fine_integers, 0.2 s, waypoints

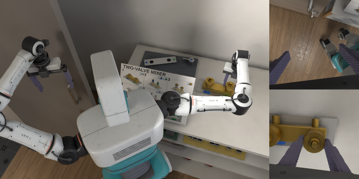R 146 -718 80, 1 0 -100, -78 -62 -1, 54. L 330 190 444, 0 0 -100, -34 -94 0, 128. Base. Camera -458 91 1337, 55 -19 -81, -43 -90 -8
14618,-71750,8003,-28244,13667,-57,5354,32996,18963,44358,30923,-5405,70,12800,0,0,0

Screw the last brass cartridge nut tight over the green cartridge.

14633,-71742,7465,-28248,13672,-75,4352,32997,18992,44369,30918,-5401,69,12800,-15,1,0
